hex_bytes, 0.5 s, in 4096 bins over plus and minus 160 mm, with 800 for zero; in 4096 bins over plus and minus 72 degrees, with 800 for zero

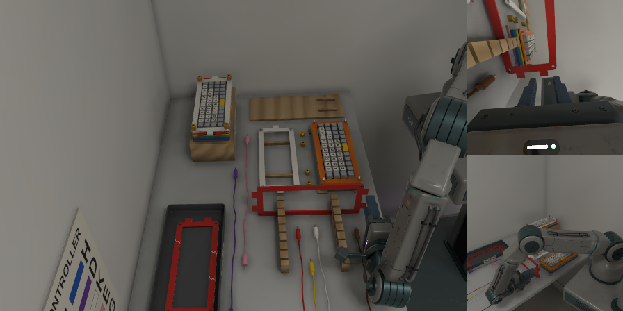R 265 891 760, 3 -1 100, 0 -100 -1, 31. Base. Camera 980, -5 68 73, 100 7 0

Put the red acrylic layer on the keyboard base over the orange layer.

7DA7E29688128157FCB86800800800
